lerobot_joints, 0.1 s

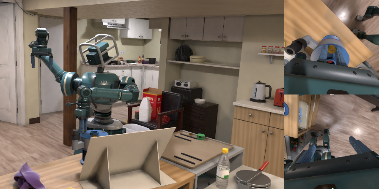R joints 0 134 40 98 -36 111 -144, 296 -292 467, 0 0 -100, 0 -100 0, 110. L joints 93 19 -84 65 -90 97 -49, 568 107 175, 0 -1 -100, -100 10 0, 24. Torso joints 411. Base. Camera 1947 684 652, -97 -19 -18, -20 98 5
{"right_j1.pos": -0.4, "right_j2.pos": 134.4, "right_j3.pos": 40.3, "right_j4.pos": 97.5, "right_j5.pos": -36.1, "right_j6.pos": 111.2, "right_j7.pos": -144.5, "right_grip.pos": 100, "left_j1.pos": 93.0, "left_j2.pos": 18.8, "left_j3.pos": -83.8, "left_j4.pos": 65.4, "left_j5.pos": -90.3, "left_j6.pos": 97.3, "left_j7.pos": -48.9, "left_grip.pos": 22, "t1.pos": 410.8, "forward.pos": 0.0, "left.pos": 0.0, "turn_left.pos": 0.0}

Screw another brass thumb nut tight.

{"right_j1.pos": -0.4, "right_j2.pos": 134.3, "right_j3.pos": 40.2, "right_j4.pos": 97.6, "right_j5.pos": -36.2, "right_j6.pos": 111.2, "right_j7.pos": -144.5, "right_grip.pos": 100, "left_j1.pos": 93.0, "left_j2.pos": 18.8, "left_j3.pos": -83.8, "left_j4.pos": 65.6, "left_j5.pos": -90.3, "left_j6.pos": 97.3, "left_j7.pos": -76.1, "left_grip.pos": 14, "t1.pos": 410.8, "forward.pos": 0.0, "left.pos": 0.0, "turn_left.pos": 0.0}
